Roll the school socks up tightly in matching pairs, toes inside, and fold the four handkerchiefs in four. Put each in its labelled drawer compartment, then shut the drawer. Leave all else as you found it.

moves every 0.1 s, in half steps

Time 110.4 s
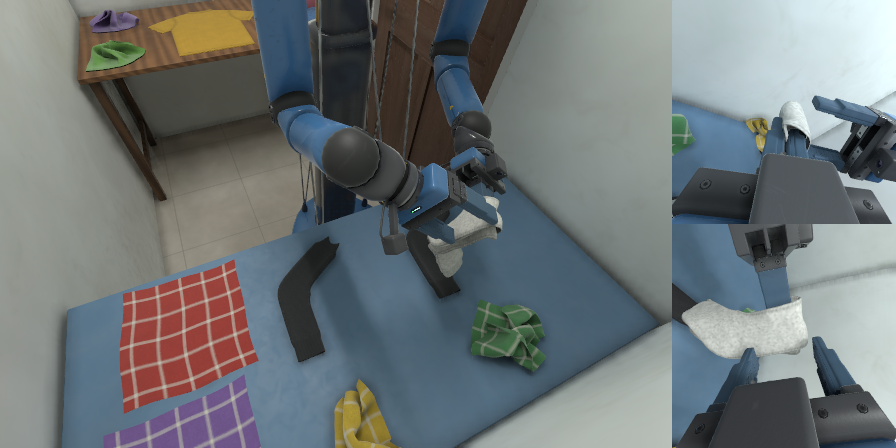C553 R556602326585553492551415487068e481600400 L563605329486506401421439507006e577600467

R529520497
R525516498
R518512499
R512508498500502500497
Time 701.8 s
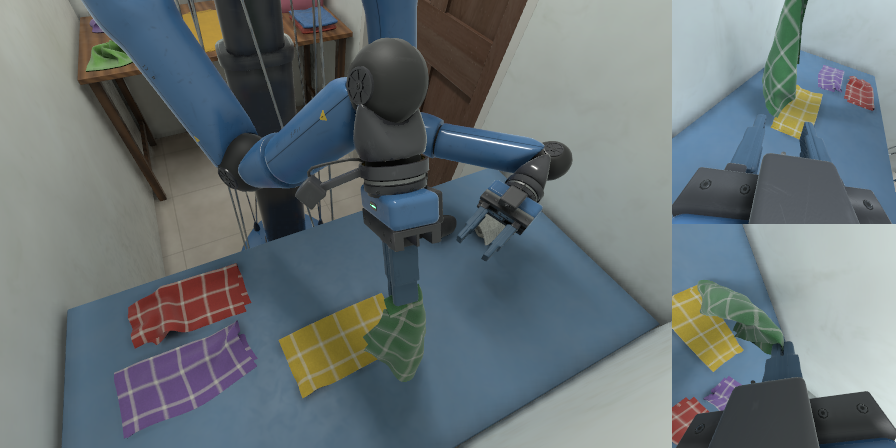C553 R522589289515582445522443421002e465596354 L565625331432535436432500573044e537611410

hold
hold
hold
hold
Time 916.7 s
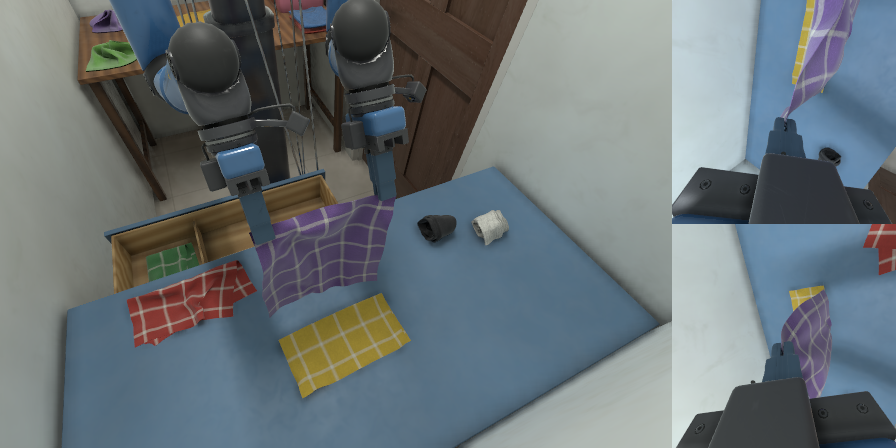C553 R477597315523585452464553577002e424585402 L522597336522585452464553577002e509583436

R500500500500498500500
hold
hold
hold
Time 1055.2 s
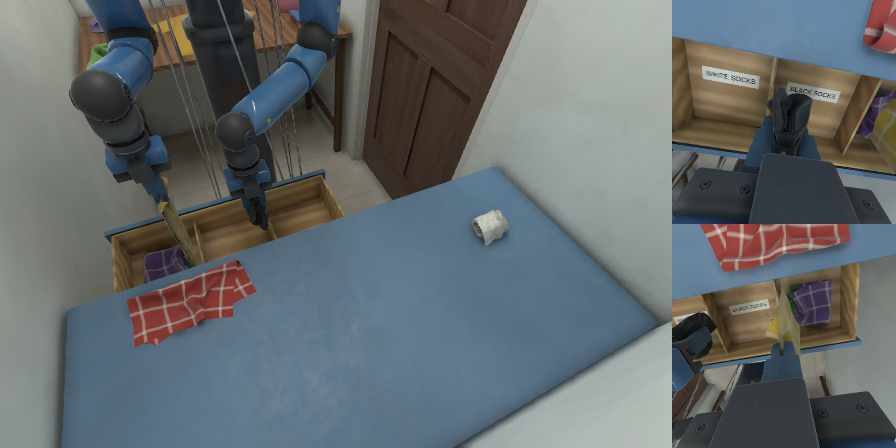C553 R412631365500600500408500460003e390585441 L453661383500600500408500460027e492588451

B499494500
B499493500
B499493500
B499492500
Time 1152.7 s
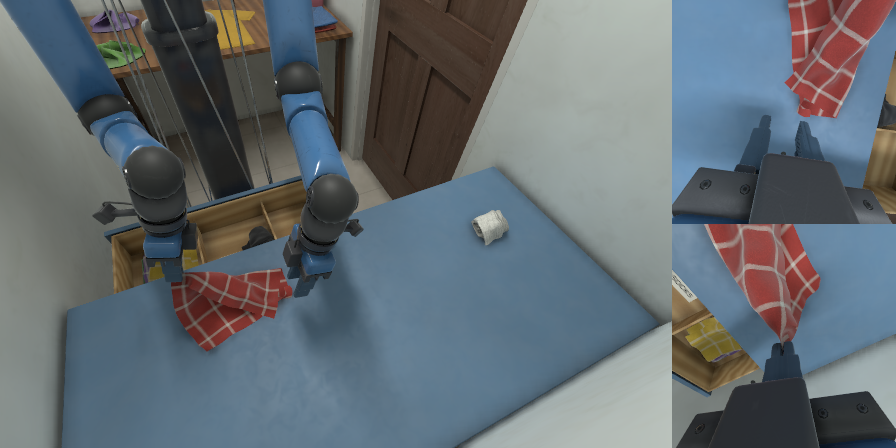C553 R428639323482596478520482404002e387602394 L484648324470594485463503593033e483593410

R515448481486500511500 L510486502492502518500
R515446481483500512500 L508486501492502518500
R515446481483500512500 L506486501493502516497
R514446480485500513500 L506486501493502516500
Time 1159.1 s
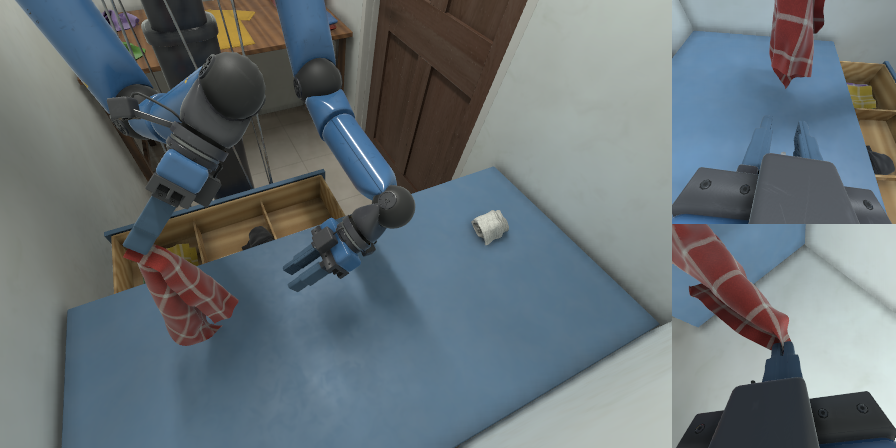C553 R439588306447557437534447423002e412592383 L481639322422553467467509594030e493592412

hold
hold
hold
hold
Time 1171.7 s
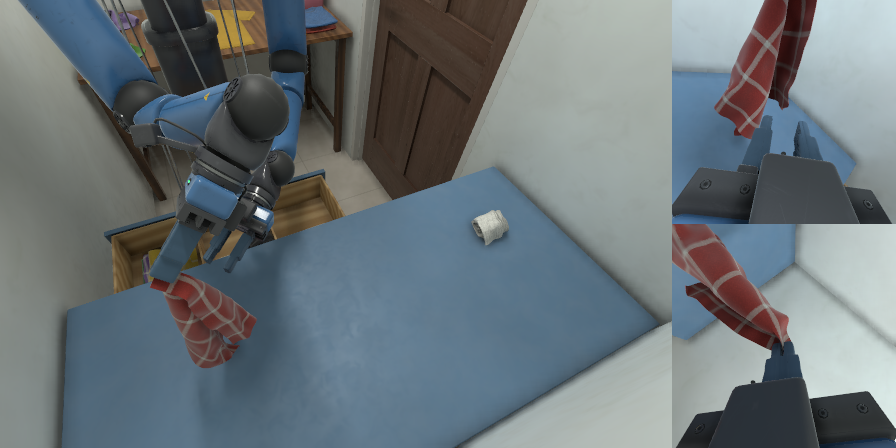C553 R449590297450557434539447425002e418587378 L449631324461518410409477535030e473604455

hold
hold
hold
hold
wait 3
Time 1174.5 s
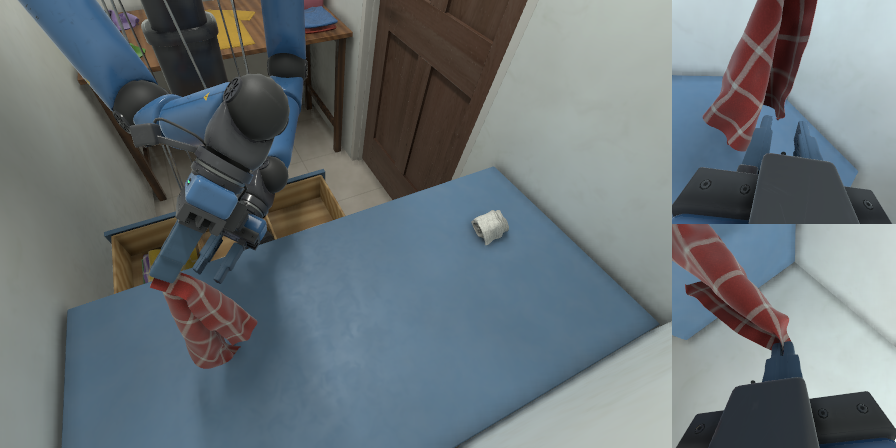C553 R449590297450557434539447425002e418587378 L446630317461518410409477535030e473604449

L486498472
L486500472
L488502473
L489502471
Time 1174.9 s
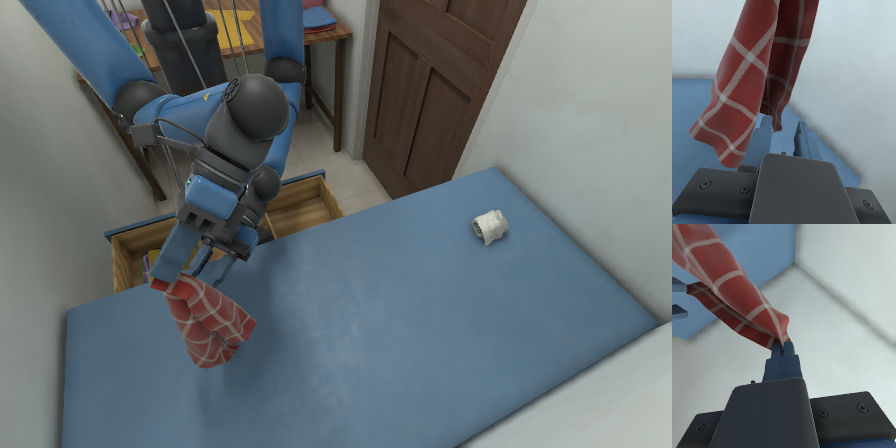C553 R449590297450557434539447425002e418587378 L443630311461518410409477535030e473603442

L489504471
L490506474
L491506476
L492506483
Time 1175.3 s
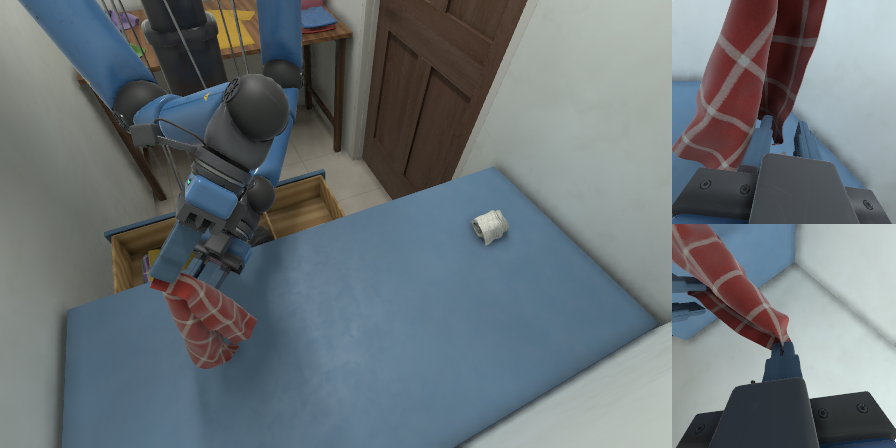C553 R449590297450557434539447425002e418587378 L441631305461518410409477535030e472602435

L494504489
L498502495
hold
hold
L500500500500500500470
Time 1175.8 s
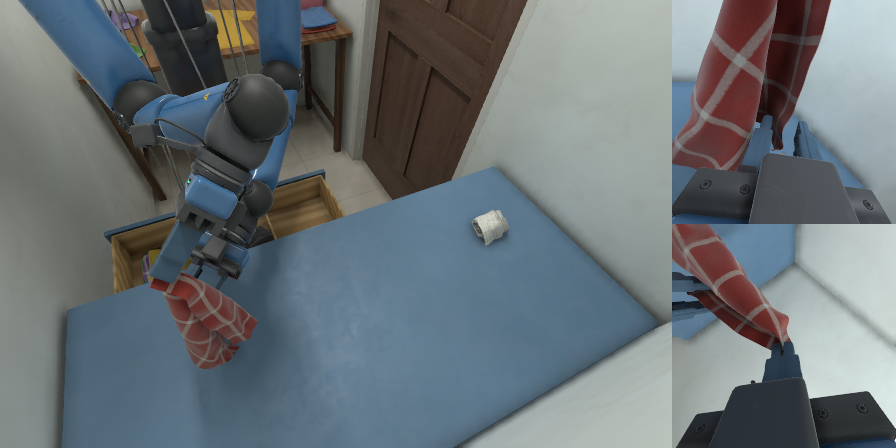C553 R449590297450557434539447425002e418587378 L440631303461518410409477535030e471602433

hold
hold
hold
hold
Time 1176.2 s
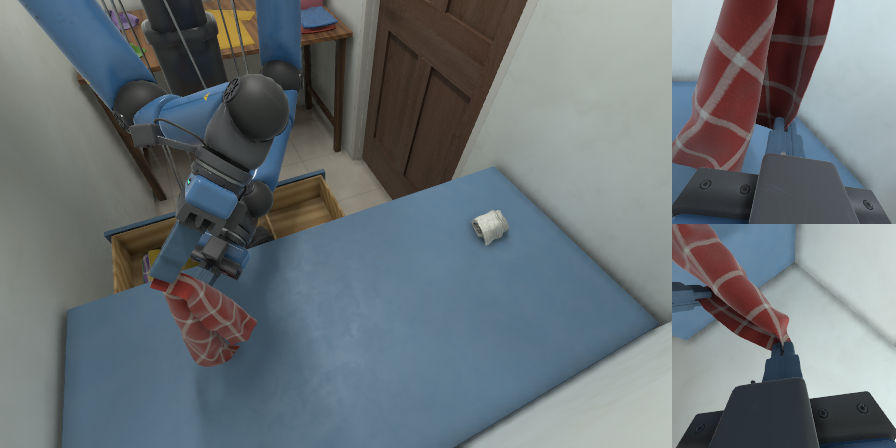C553 R449590297450557434539447425002e418587378 L440632303461518410409477535002e471602433

hold
hold
hold
hold
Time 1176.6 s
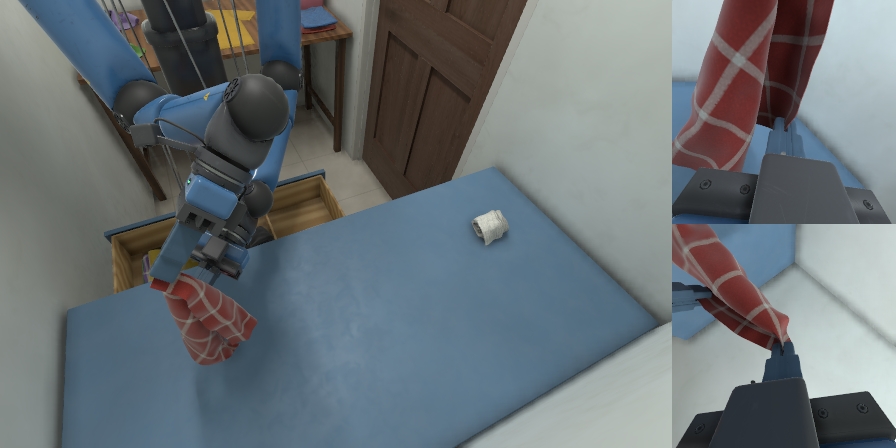C553 R449590297450557434539447425002e418587378 L440632303461518410409477535002e471602433

hold
hold
hold
hold
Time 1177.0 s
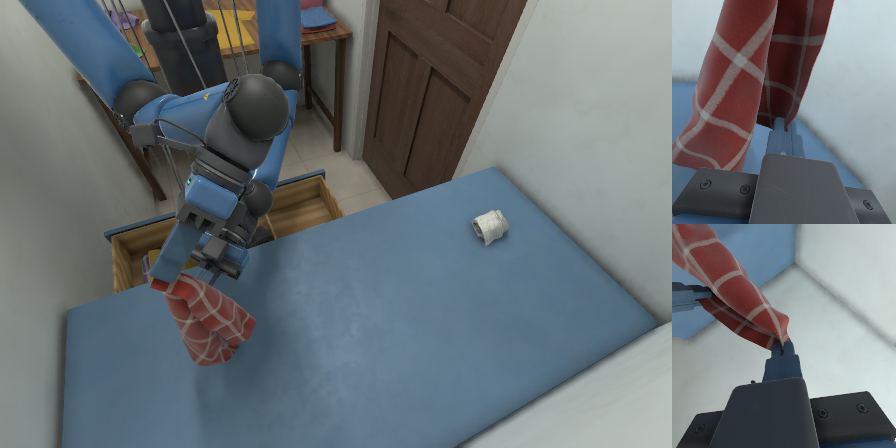C553 R449590297450557434539447425002e418587378 L440632303461518410409477535002e471602433

R494500499502500496500 L499496502502500496500
R486500496505498494500 L501492503505500494500
R479500493508494488500 L505488504508500488500
R474500490509494484500 L508486506509500484500
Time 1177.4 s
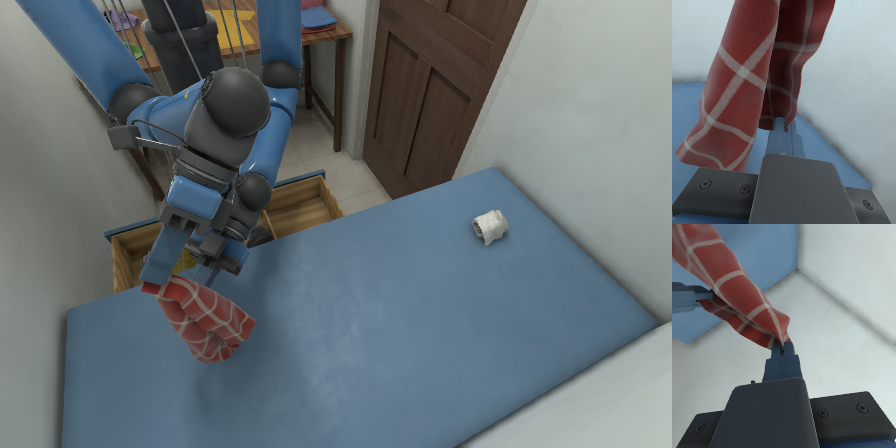C553 R445591296456563435538448424002e415588378 L440629304462524411408482534002e471602434

R470500489513494482500 L508484506512500483500
R470502489514492480500 L511484505514502480500
R470502489514492480500 L513482506514502478500
R472502489514492480500 L513480506514500480500
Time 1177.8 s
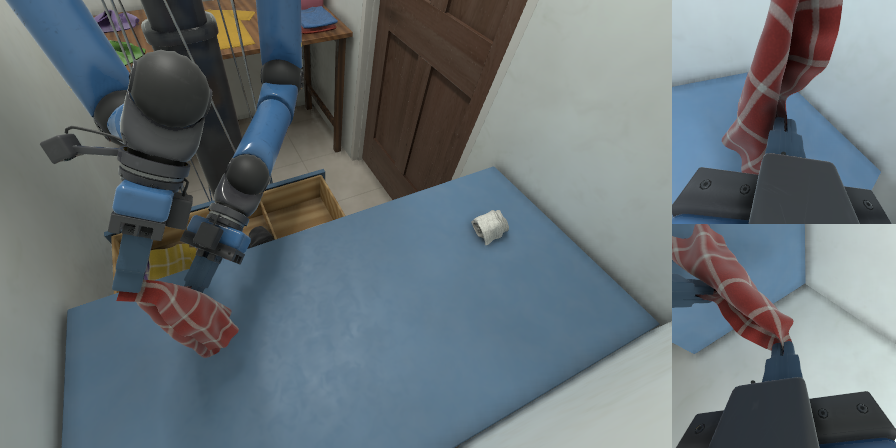C553 R440591294468573440535450421002e409590376 L442626305465537414406491534002e472602435

R474502490512492479500 L513482506514500480500
R475502491511492481500 L515482507514500480500
R477502492513492482500 L515480507514500480500
R479502493512492483500 L515480507514502478500
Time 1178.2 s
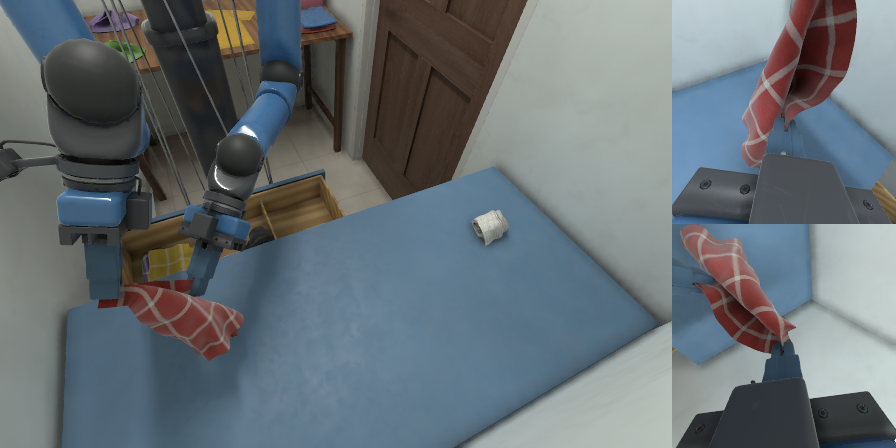C553 R434592291486583446532452418002e403592373 L446622307473552419406504534002e471602433

R479504493508494486500 L515480505514502478500
R479506493508496488500 L515478505514500480500
R479510493508496488500 L515478507514500478500
R478510495508496488500 L516478507514502478500
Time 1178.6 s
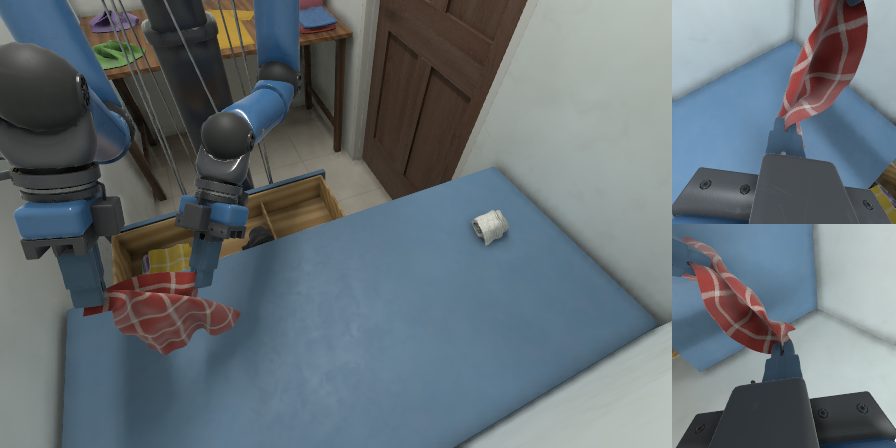C553 R429593290496587451531454417002e399592371 L450617308482564425408516536002e470601429

R480512495508496488500 L518478508516502479500
R483514494508494488500 L518478508516500479500
R485516495508494488500 L516478507514500478500
R485518495508496488500 L517478506514502480500
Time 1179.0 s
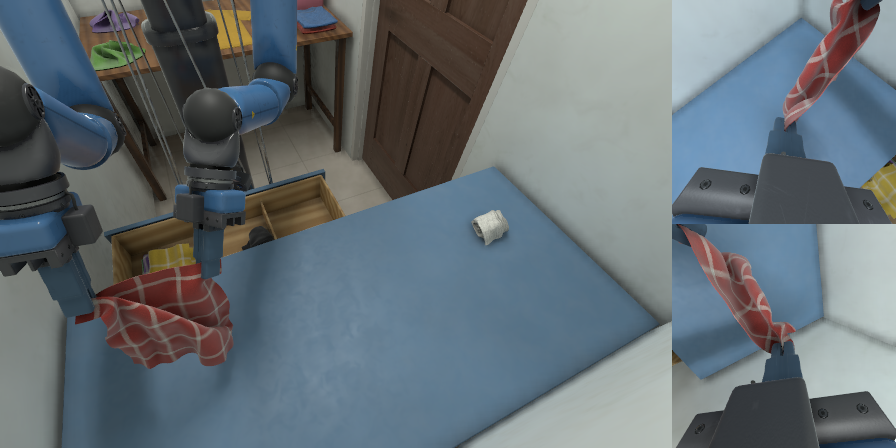C553 R426596289505589455531456416002e394593371 L453613309491573432411525538002e469599423

R486516498507496490500 L516478507514502480500
R489514500506496492500 L515480507513500482500
R494512499503498493500 L511484505508500486500
R494510499502498495500 L509490504507500490500
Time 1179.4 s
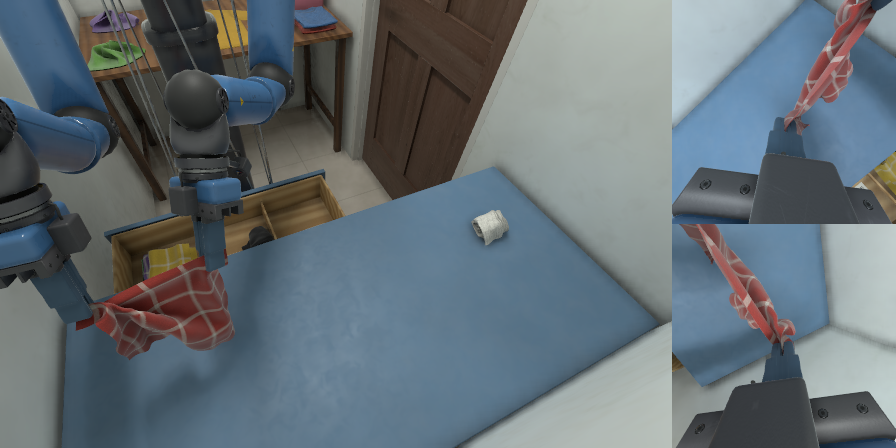C553 R423600288514591460530458414002e391594371 L456608311501580439416533542002e468597417

L507494503
hold
hold
hold
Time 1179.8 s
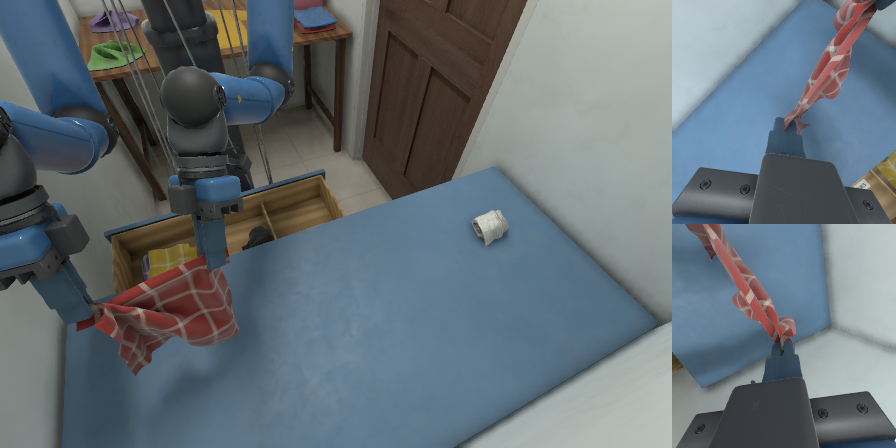C553 R423601289515591460530458414002e390595371 L457608311503580440416534542002e467596416

R500500500500500500500
hold
hold
R498498499
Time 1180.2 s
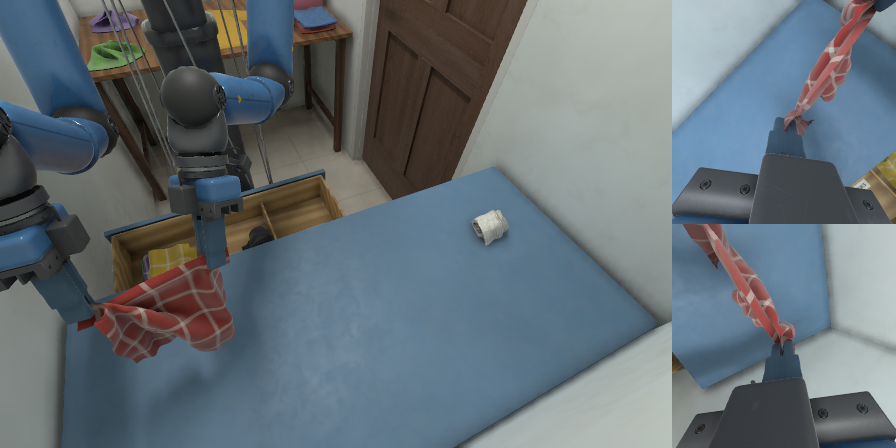C553 R423601289515591461530458414002e390595371 L457608311503580440416534542002e467596416

hold
R498498499499500502528
hold
hold
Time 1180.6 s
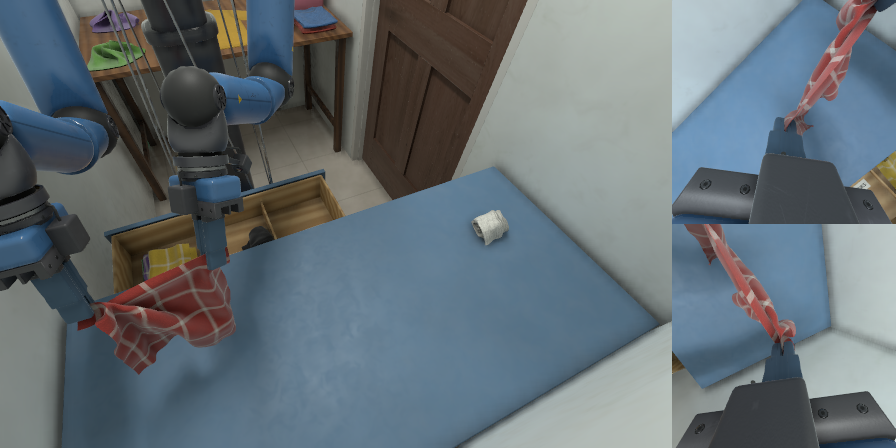C553 R423601289515591461530458414008e390595371 L457608311503580440416534542002e467596416

hold
hold
L500500500
hold
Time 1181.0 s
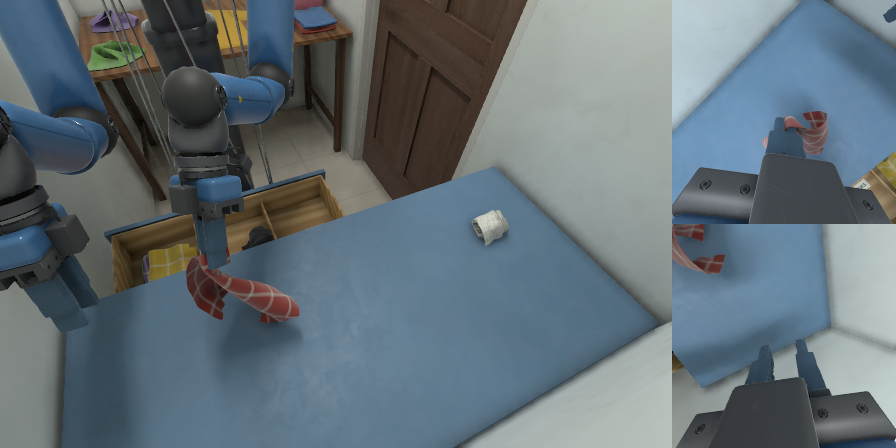C553 R423601289515591461530458414030e390594371 L457608311503580440416534542002e467596416

hold
hold
hold
hold
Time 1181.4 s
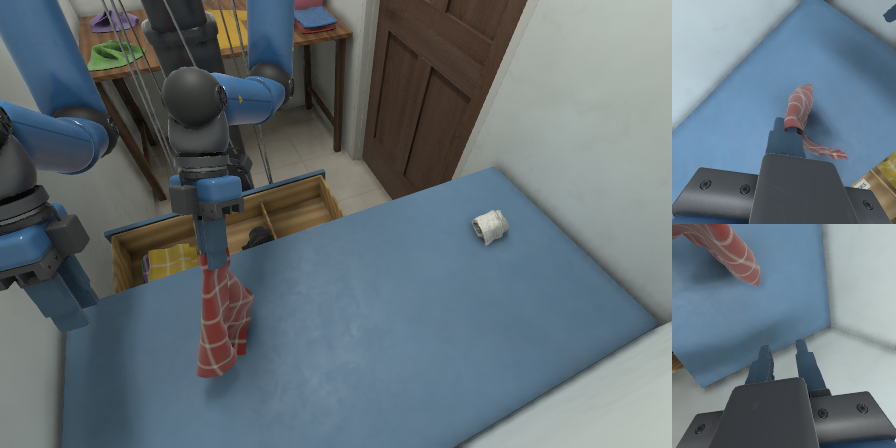C553 R423601289514591461530458414030e390594371 L457608311503580440416534542002e467596416

hold
hold
hold
hold
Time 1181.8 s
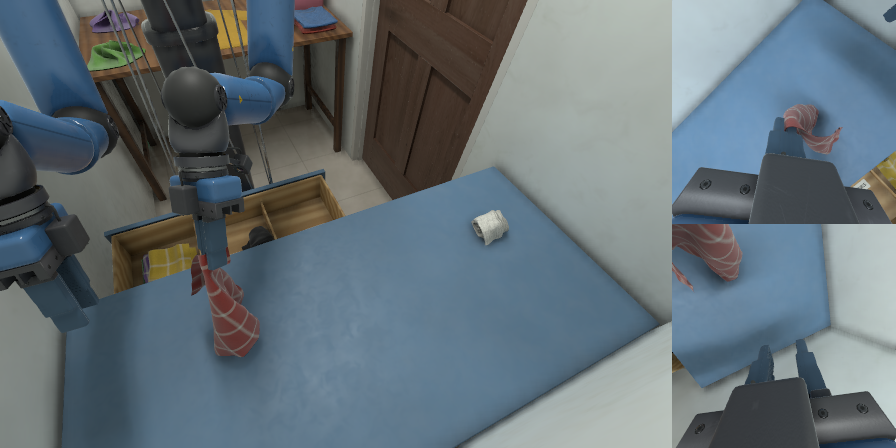C553 R423601289514591461530458414030e390594371 L457608311503580440416534542002e467596416

hold
hold
hold
hold
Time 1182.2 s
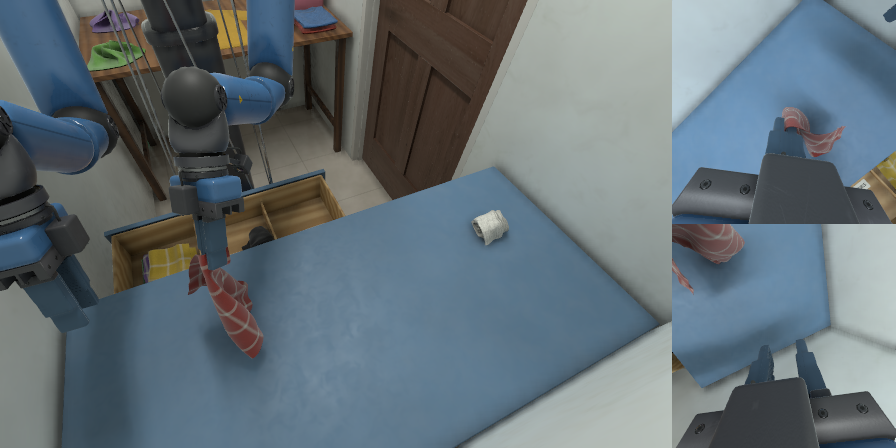C553 R423601289514591461530458414030e390594371 L457608311503580440416534542002e467596416

hold
hold
hold
hold
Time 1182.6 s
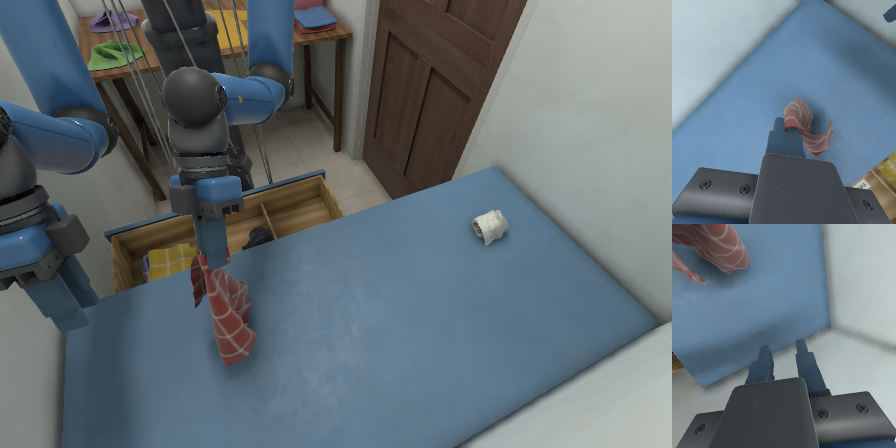C553 R423601289514591461530458414030e390594371 L457608311503580440416534542002e467596416

hold
hold
hold
hold
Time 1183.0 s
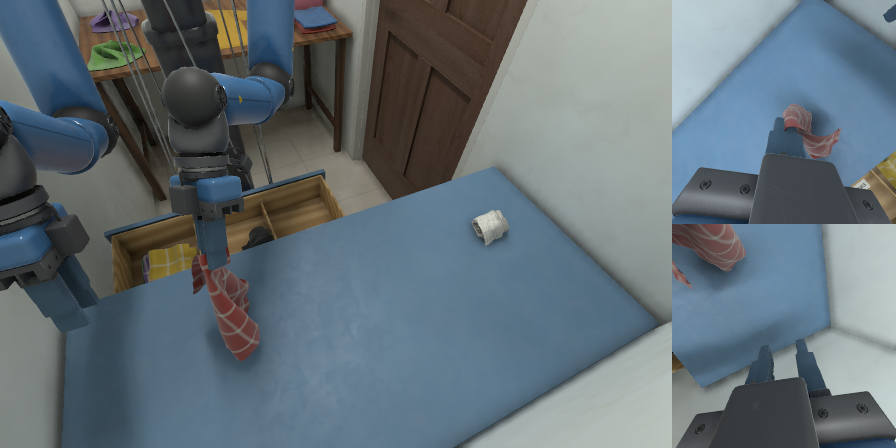C553 R423601289514591461530458414030e390594371 L457608311503580440416534542002e467596416

hold
hold
hold
hold
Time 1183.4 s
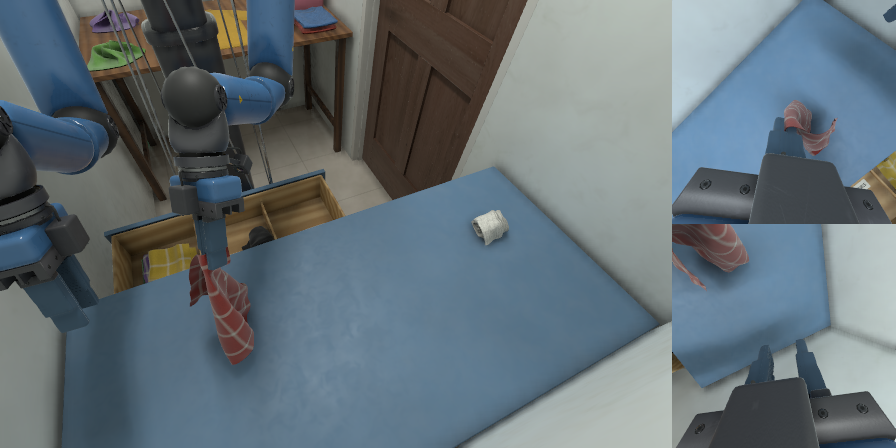C553 R423601289514591461530458414030e390594371 L457608311503580440416534542002e467596416

hold
hold
hold
hold
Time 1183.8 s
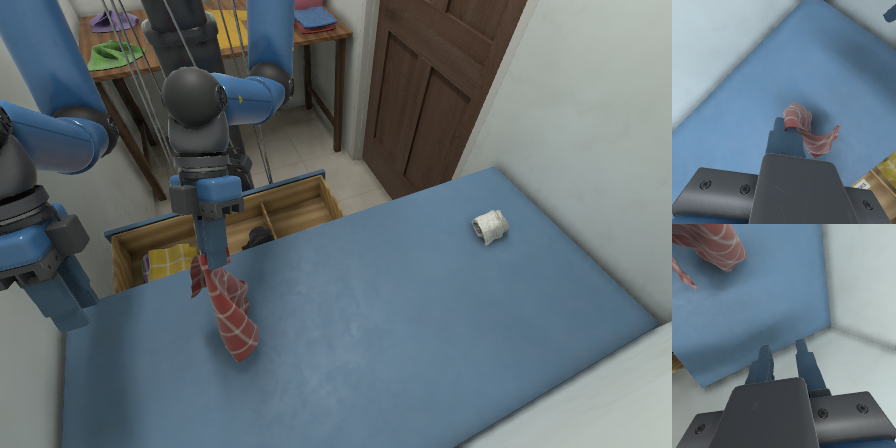C553 R423601289514591461530458414030e390594371 L457608311503580440416534542002e467596416

hold
hold
hold
R502502501501500498500 L504496502502500496500
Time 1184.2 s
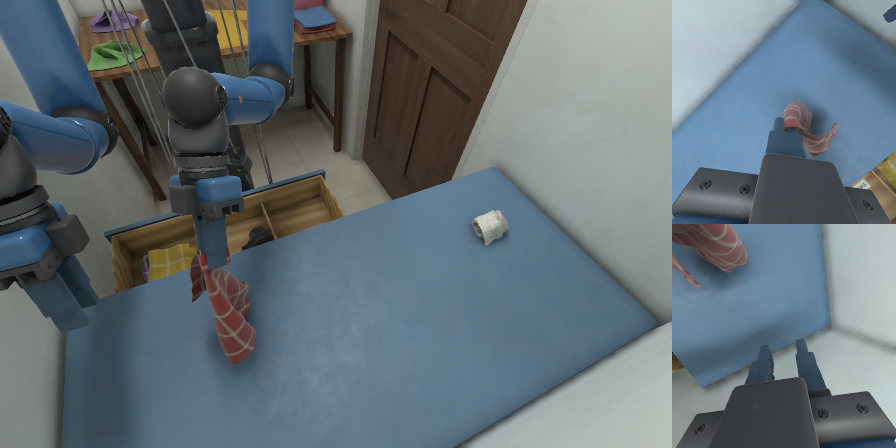C553 R423601289514591461530458414030e390594371 L457608311503580440416534542002e467596416

R502504501503500497500 L510492502506502492500
R505508502505500494500 L515488505508502486500
R509512504507498490500 L522484505510500483500
R512516508509496491500 L524480506514500480500
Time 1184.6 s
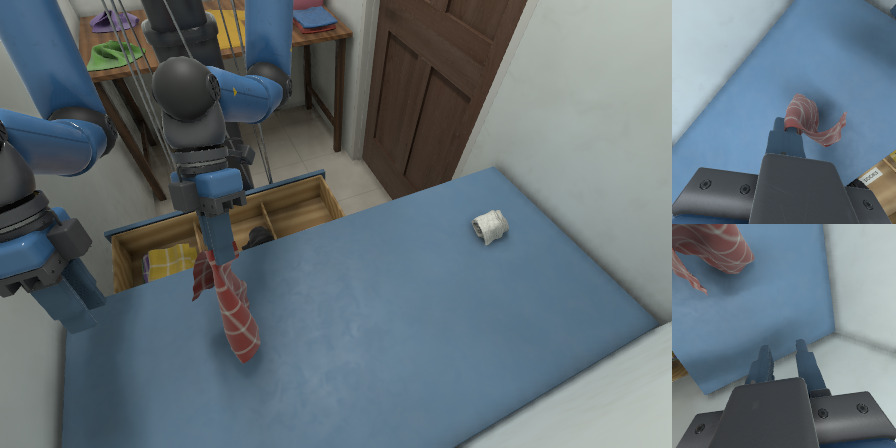C553 R425603289520591465529460413030e389595371 L461605312511583446421540545002e467595413

R513518510509496489500 L525480509514502478500
R513520510510498487500 L527482508514502478500
R513520510509498489500 L527482508514500478500
R517520512509496489500 L527480508514500478500
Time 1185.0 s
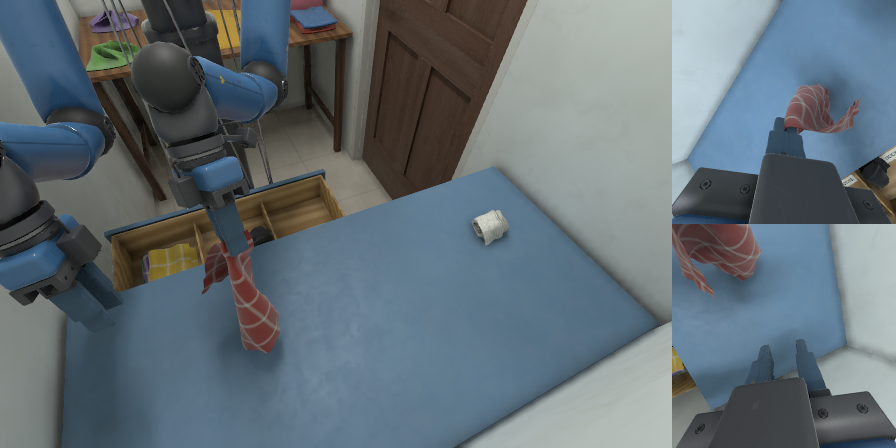C553 R428607291529592472528464411030e388595372 L467601314525586455429548551002e465592408

R517522512509496489500 L529482509514502478500
R517524512508496488500 L529484509514502478500
R517524512508496486500 L529486509515502476500
R518522513510496487500 L527484508515500476500
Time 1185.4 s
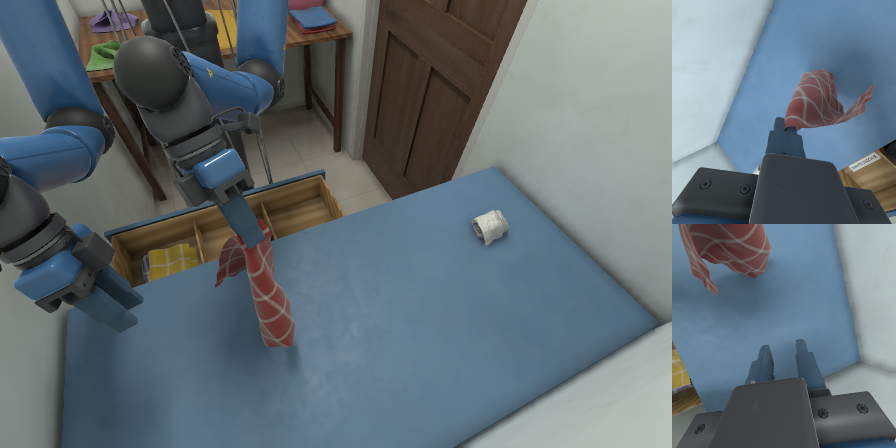C553 R432613294538590479527468409030e387596373 L474597315540585464438553558002e464589404

R518524513510496487500 L527484508514500478500
R518526513511496485500 L527488508514502478500
R520526514512494483500 L529488509514502478500
R521526516515494482500 L527488508514500478500
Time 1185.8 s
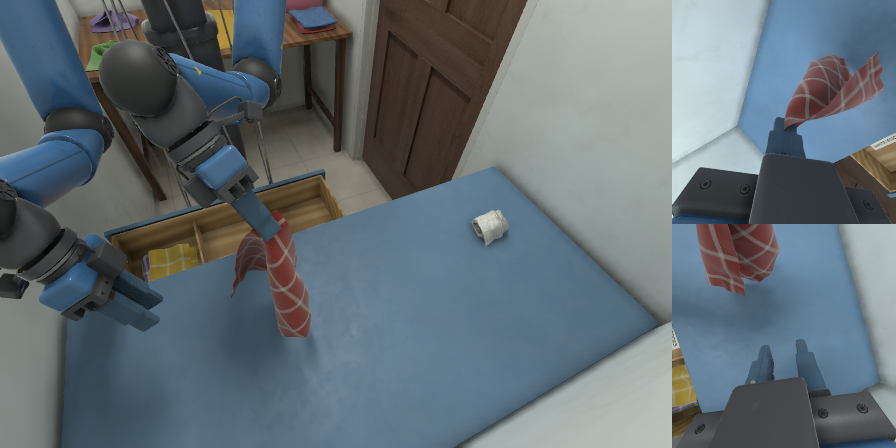C553 R436618296548587488527472408030e385597374 L479595317552581472447556563002e463587401

R523528517515494481500 L527488508514500480500
R525530518515494481500 L527488508514502480500
R524530520515494481500 L529488509514502478500
R524530520516494479500 L528490511514500478500
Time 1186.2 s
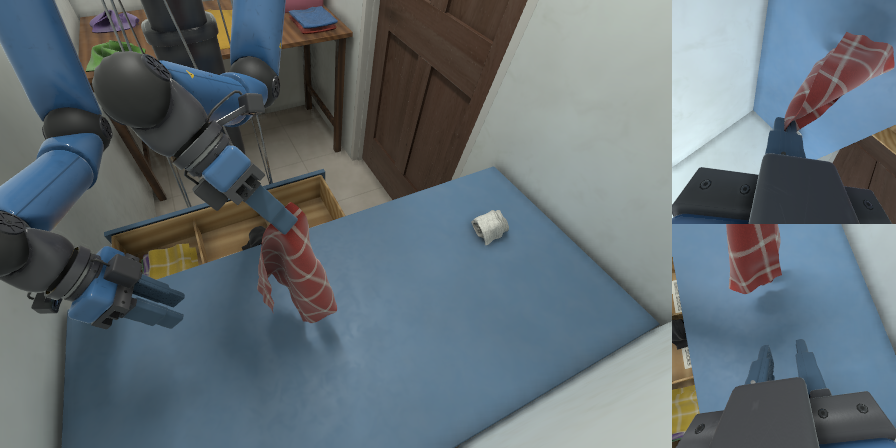C553 R441625300560580500528479406030e384597375 L486592318564574480456557570002e462586399

R526532520516494479500 L526490510514500480500
R526534520515494481500 L527490508514502480500
R527534519515494481500 L527490508514502480500
R525532518515494482500 L525492507514502480500
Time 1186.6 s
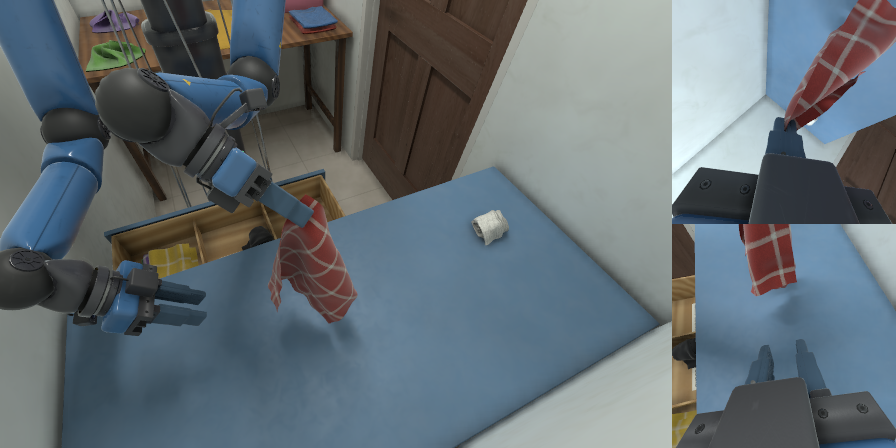C553 R448633305573567514530487405030e384597374 L492590320576563487467555577002e462586399

R522528519512494483500 L524494506510500483500
R518522515510496487500 L517496506508500486500
R511516509506498492500 L511496505507502490500
R506506507504498495500 L505496502
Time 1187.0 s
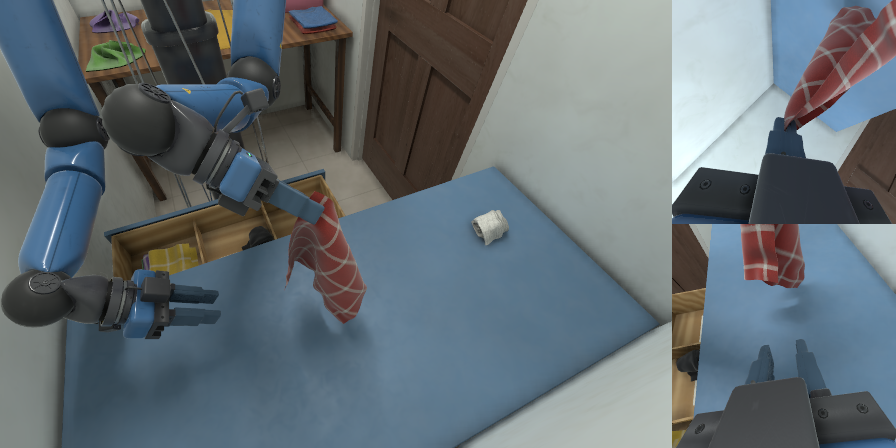C553 R451638308578559520532491406030e385596373 L496589321582557490473553580002e463586399

R501502503501500498500 L502498501501500498500
R500500500
hold
hold
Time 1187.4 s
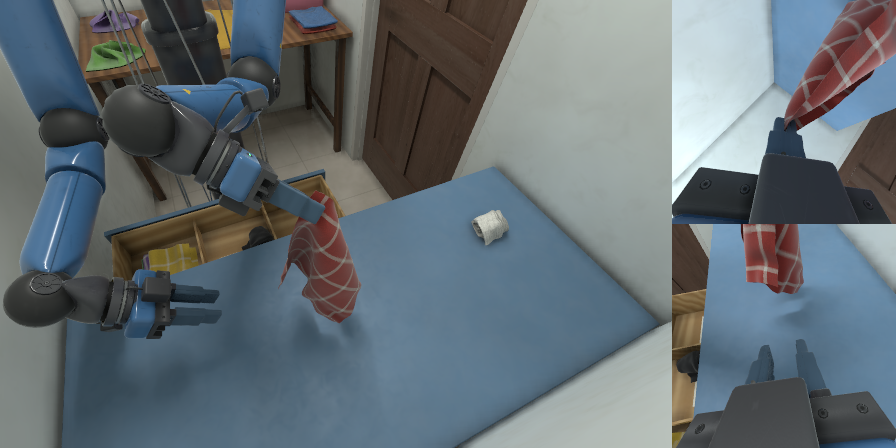C553 R451638308578559520532491406030e384596373 L496589321582556491473553580002e463586399

hold
hold
hold
hold
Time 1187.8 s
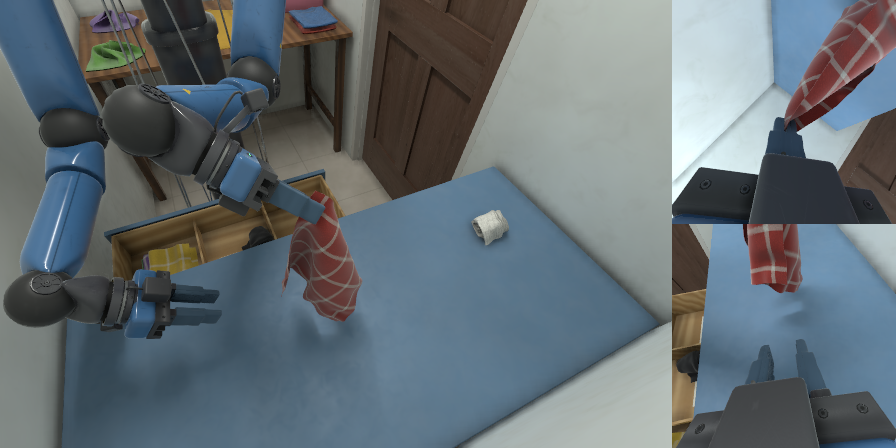C553 R451638308578559520532491406030e385596373 L496589321582556491473553580002e463586399

hold
hold
hold
hold
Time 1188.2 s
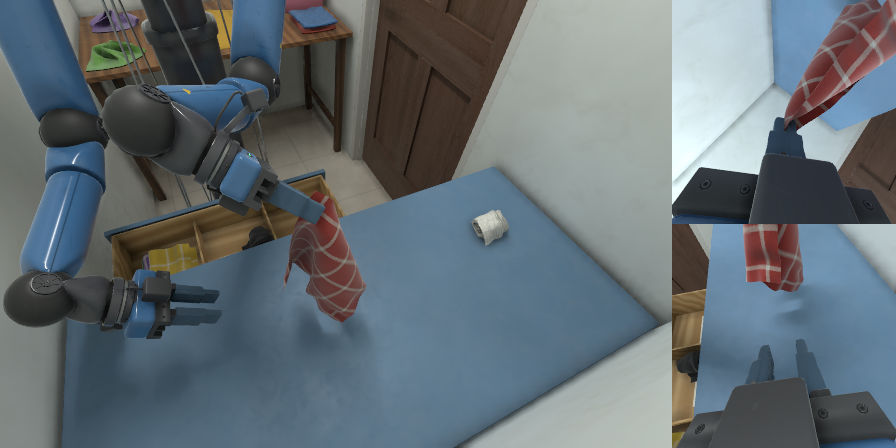C553 R451638308578559520532491406030e384596373 L496589321582556491473553580002e463586399

hold
hold
hold
hold
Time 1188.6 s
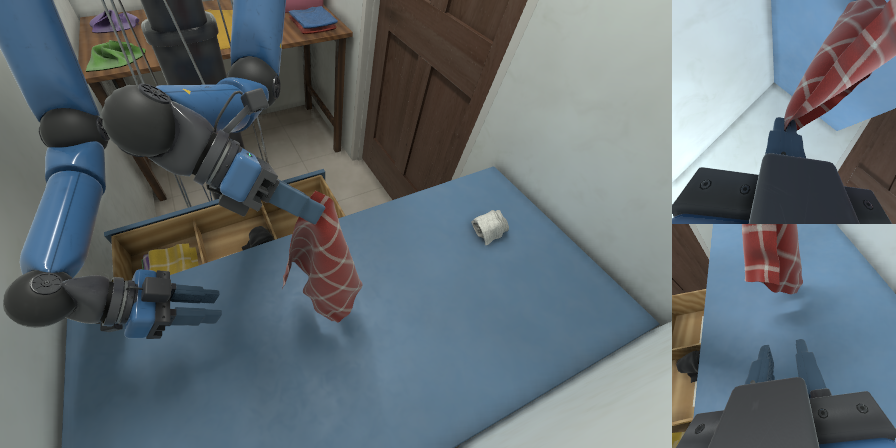C553 R451638308578559520532491406030e384596373 L496589321582556491473553580002e463586399

hold
hold
hold
hold
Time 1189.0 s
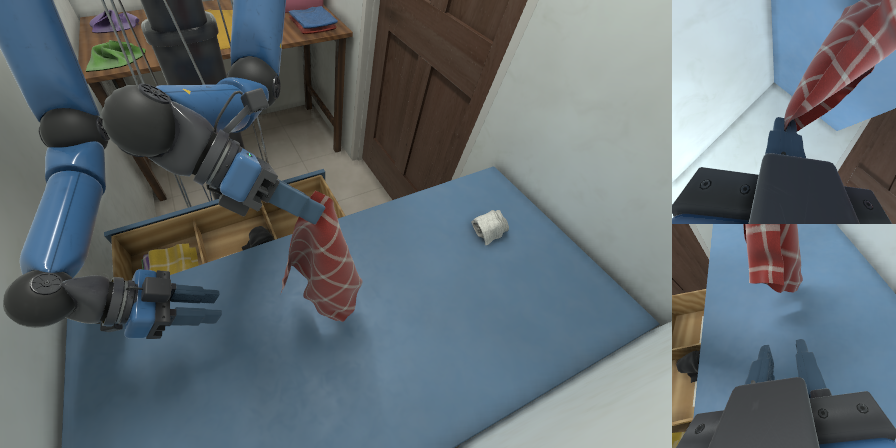C553 R451638308578559520532491406030e385596373 L496589321582556491473553580002e463586399

hold
hold
hold
hold
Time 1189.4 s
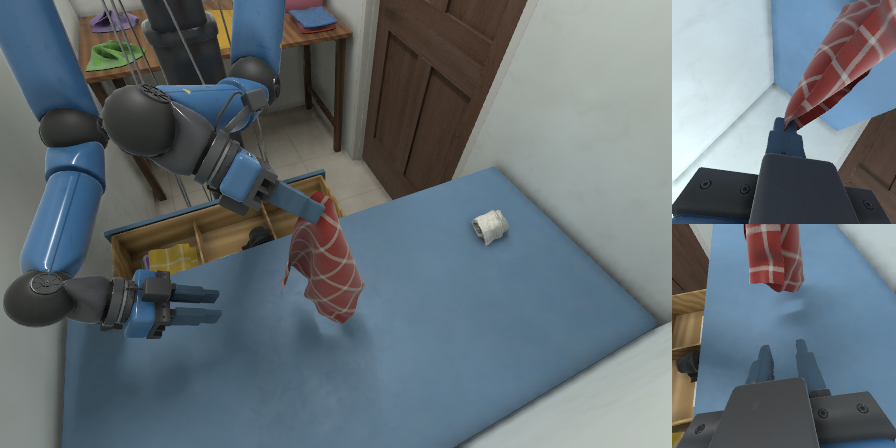C553 R451638308578559520532491406030e385596373 L496589321582556491473553580002e463586399

hold
hold
hold
hold
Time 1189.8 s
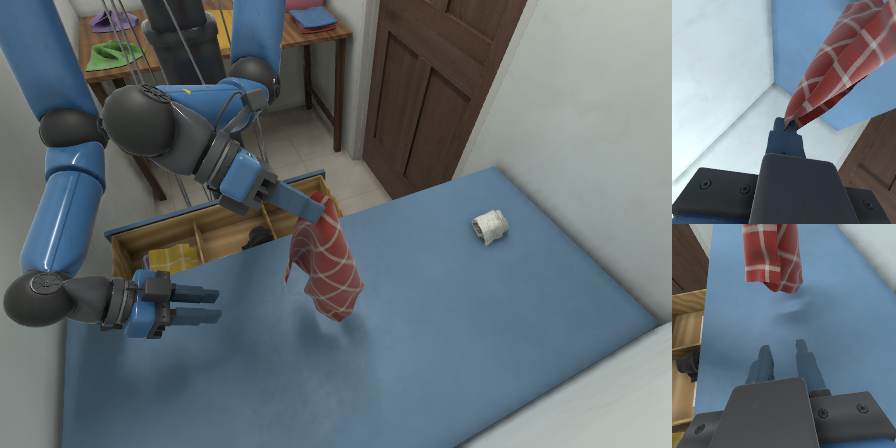C553 R451638308578559520532491406030e385596373 L496589321582556491473553580002e463586399

hold
hold
hold
hold
